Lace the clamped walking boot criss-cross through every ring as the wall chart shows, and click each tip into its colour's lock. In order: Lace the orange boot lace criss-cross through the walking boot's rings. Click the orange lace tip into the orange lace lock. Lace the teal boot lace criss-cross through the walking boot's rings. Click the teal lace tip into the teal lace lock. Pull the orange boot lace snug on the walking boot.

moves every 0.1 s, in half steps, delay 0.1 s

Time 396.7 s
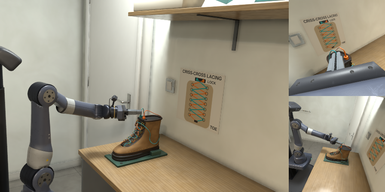C512 R501601602599498515515500401003e395569533

R501506498
hold
hold
hold
R501506498499500502511
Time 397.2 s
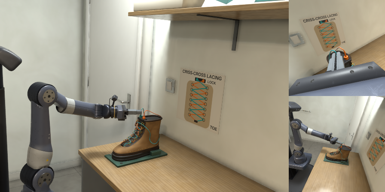C512 R501601602599499515515500401003e395569533

hold
hold
hold
R496498499
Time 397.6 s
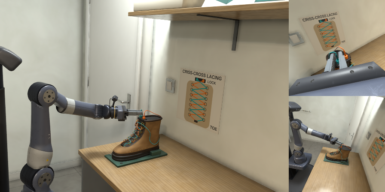C512 R501602602599500515515500401014e395569533

R487496498
R476496495
R462496492
R455502488502498499500
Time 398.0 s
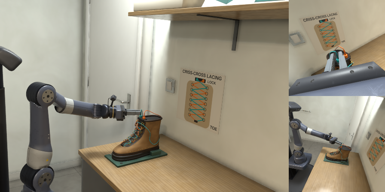C512 R498601602599500515515500401014e393569531

R454512486500490500500
R468528482500482500500
R484542482502472499500
R499552484502470499500
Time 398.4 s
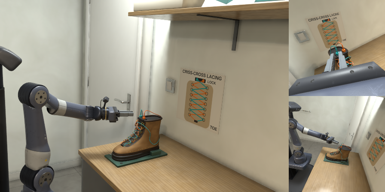C512 R489604599597500523523500403014e388568524

R509550489500476500500
R512542497498482501500
R510528499500488500500
R508516500501494502500
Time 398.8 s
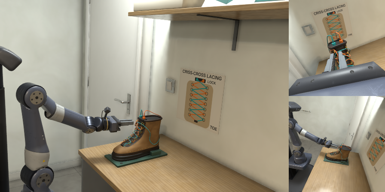C512 R490616597591500542542500409014e388568524

hold
R502500499
hold
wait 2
R505498503
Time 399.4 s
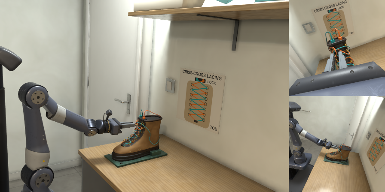C512 R491617597590501543543500410014e388568525

R510500507
R513500509
R512500507
R507500504
